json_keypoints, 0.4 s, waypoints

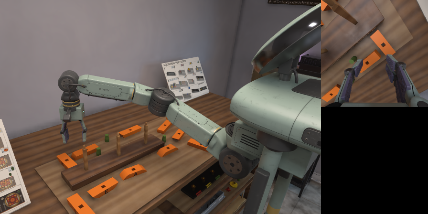R 792 321 117, 0 0 -100, 65 76 0, 61. Base. Camera -35 686 654, 63 -66 -41, -71 -71 6
{"arm": {"points": [791.8, 320.9, 236.9, 765.6, 289.9, 117.0, 817.8, 351.3, 116.8]}, "base": [0.0, 0.0, 0.000]}

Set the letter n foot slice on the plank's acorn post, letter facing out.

{"arm": {"points": [786.5, 371.1, 190.4, 786.0, 339.4, 70.4, 786.1, 403.4, 70.5]}, "base": [-0.1, 0.0, 0.000]}
